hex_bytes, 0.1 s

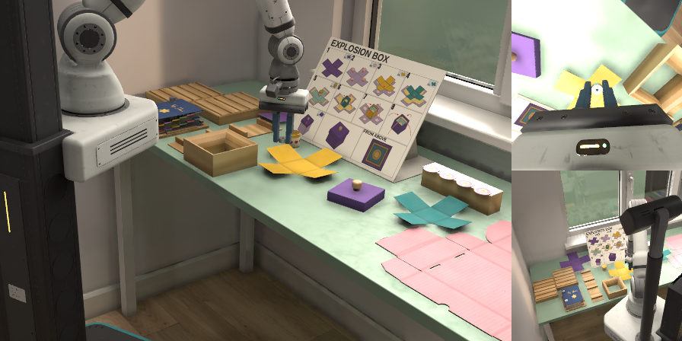R 82 635 1662, 1 100 0, -96 0 28, 20. Base. Camera 713, 1 40 92, 100 -3 0

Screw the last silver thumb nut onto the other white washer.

7638F27FF7FD7FA713FEE800800800
